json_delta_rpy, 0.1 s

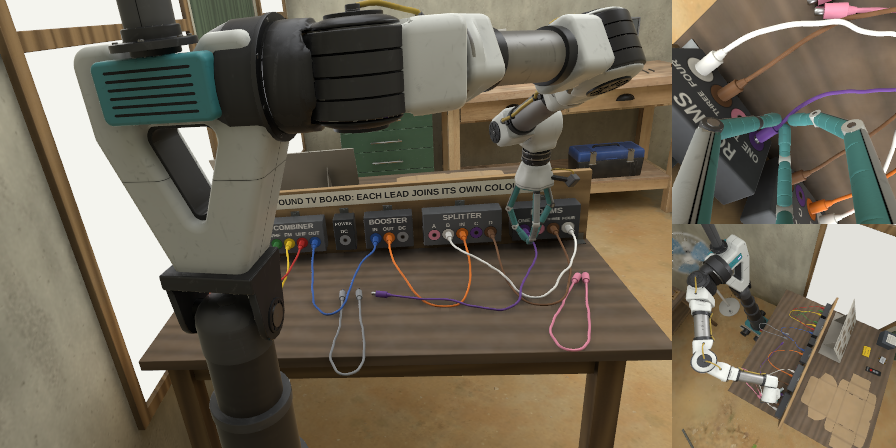R 654 -441 61, 13 2 -99, -60 80 -7, 6, tips 0 -10 199, 9 7 199, -6 4 199. Base. Camera -497 -338 616, 87 29 -40, 27 -96 -11

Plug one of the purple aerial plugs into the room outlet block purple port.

{"arm": {"thumb": {"thumb_x": 0.0, "thumb_y": 1.4, "thumb_z": 0.0}}}
